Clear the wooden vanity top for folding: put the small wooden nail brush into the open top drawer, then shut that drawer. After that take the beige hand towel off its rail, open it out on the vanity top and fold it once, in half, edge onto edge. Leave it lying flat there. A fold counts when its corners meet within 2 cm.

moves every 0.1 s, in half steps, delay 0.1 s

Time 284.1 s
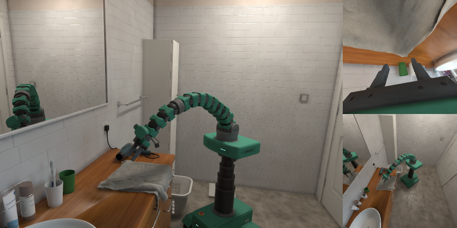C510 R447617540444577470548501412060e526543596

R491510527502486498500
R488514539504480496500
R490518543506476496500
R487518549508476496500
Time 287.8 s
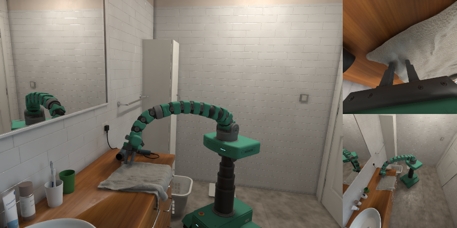C510 R438643576482590460592500460030e501561623

R502508500
R502508500
R500508502
R500508502
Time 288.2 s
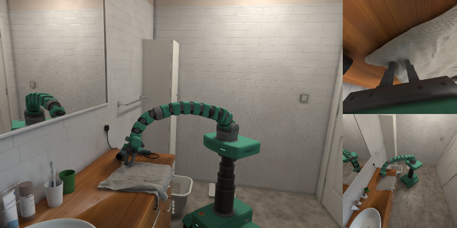C510 R438646576483590460592500460030e500562623

R502508502
R500496500
hold
hold
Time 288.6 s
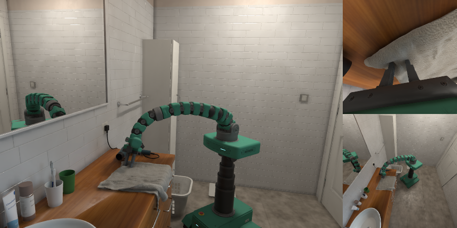C510 R437646576482590460592500460030e500563623

R502498502
hold
hold
hold
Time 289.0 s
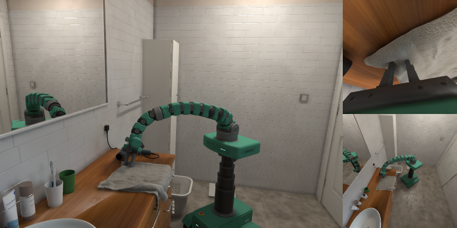C510 R438647576482590460592500460030e500563623

hold
R502500500
hold
R502500500500500500490
R502500500500500500490
R502500500500500500490
R500500502500500500490
R500502502500500500490
